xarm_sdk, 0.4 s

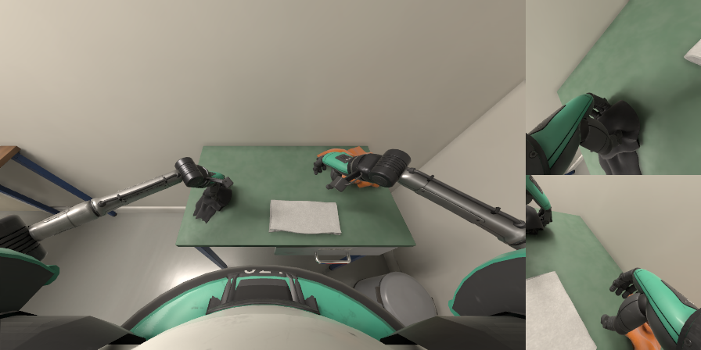R 413 -198 949, 8 3 -100, 90 42 9, 46, tips 15 16 124, 21 77 125, 4 78 125, -13 78 122, -28 80 109. L 412 171 831, -24 7 -97, -94 24 25, 29, tips 16 -33 122, 21 -75 125, 4 -78 124, -12 -78 122, -28 -79 109. Base. Head 0 53. Camera 84 0 1420, 59 0 -81, 0 -100 0
right.set_servo_cartesian([413.0, -197.8, 948.8, 175.0, 0.1, 114.9])
right.set_gripper_position(410)
right.move_thumb(14.7, 16.1, 124.5)
right.move_index(21.1, 77.0, 125.3)
right.move_middle(4.0, 77.7, 125.1)
right.move_ring(-12.8, 78.2, 121.6)
right.move_little(-27.8, 79.5, 109.3)
left.set_servo_cartesian([412.3, 170.8, 830.7, 165.4, 0.3, -104.3])
left.set_gripper_position(258)
left.move_thumb(16.1, -32.8, 121.9)
left.move_index(20.8, -75.3, 124.9)
left.move_middle(4.2, -78.5, 124.4)
left.move_ring(-12.4, -77.6, 121.9)
left.move_little(-27.7, -79.3, 108.8)
base.move(0.0, 0.0, 0.0)
head.move(0.1, 52.7)

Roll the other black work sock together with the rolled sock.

right.set_servo_cartesian([413.1, -197.8, 949.0, 175.0, 0.1, 114.9])
right.set_gripper_position(409)
right.move_thumb(14.7, 15.9, 124.5)
right.move_index(21.2, 76.4, 125.2)
right.move_middle(4.0, 77.7, 125.0)
right.move_ring(-12.8, 78.3, 121.6)
right.move_little(-27.8, 79.0, 109.3)
left.set_servo_cartesian([410.4, 172.4, 832.2, 169.0, 0.2, -103.8])
left.set_gripper_position(53)
left.move_thumb(16.1, -40.2, 120.7)
left.move_index(20.8, -68.9, 124.5)
left.move_middle(4.3, -71.7, 124.6)
left.move_ring(-12.4, -70.5, 121.9)
left.move_little(-27.8, -73.6, 108.8)
base.move(0.0, 0.1, 0.0)
head.move(0.1, 52.6)
